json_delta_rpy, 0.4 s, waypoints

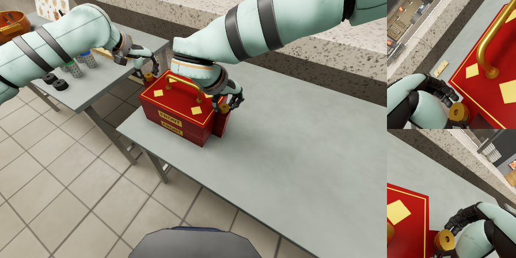R 506 -70 137, 0 0 -100, 36 -93 0, 32, tips 12 16 104, 20 61 105, 5 61 105. L 646 178 139, 0 0 -100, -77 64 0, 33, tips 13 -16 105, 20 -61 106, 5 -61 105. Base. Camera 202 5 473, 56 3 -83, 4 -100 -1

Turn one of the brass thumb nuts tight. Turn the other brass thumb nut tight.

{"right": {"position": {"x": 3.6, "y": 1.0, "z": 0.9}, "rotation": {"roll": 0.0, "pitch": -0.4, "yaw": -1.5}, "grip": 0.34, "thumb": {"thumb_x": 0.0, "thumb_y": 3.6, "thumb_z": 0.0}, "index": {"index_x": -0.1, "index_y": -3.0, "index_z": 0.0}, "middle": {"middle_x": 0.0, "middle_y": -3.0, "middle_z": 0.0}}, "left": {"position": {"x": 0.3, "y": 1.9, "z": -0.9}, "grip": 0.31, "thumb": {"thumb_x": 0.0, "thumb_y": -5.4, "thumb_z": 0.0}, "index": {"index_x": 0.0, "index_y": 5.0, "index_z": 0.0}, "middle": {"middle_x": 0.0, "middle_y": 3.5, "middle_z": 0.0}}}
